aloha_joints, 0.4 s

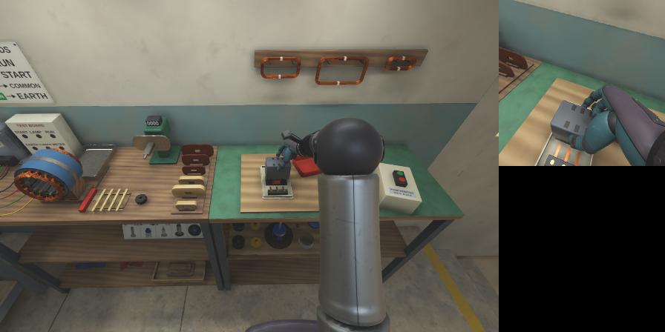R joints -5 44 -14 82 -112 -37 133, 685 79 125, -6 44 -90, 100 7 -3, 33, tips 15 14 124, 15 79 125, 6 45 63, -10 42 56, -22 41 51. Torso joints 660. Camera 25 159 730, 72 4 -69, 6 -100 0
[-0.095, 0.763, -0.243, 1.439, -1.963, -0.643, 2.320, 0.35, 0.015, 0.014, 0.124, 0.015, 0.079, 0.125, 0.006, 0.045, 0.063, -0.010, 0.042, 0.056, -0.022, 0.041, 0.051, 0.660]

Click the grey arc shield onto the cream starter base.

[-0.100, 0.838, -0.254, 1.389, -1.972, -0.657, 2.348, 0.19, 0.016, 0.035, 0.120, 0.017, 0.056, 0.121, 0.006, 0.044, 0.063, -0.011, 0.042, 0.057, -0.021, 0.041, 0.051, 0.660]
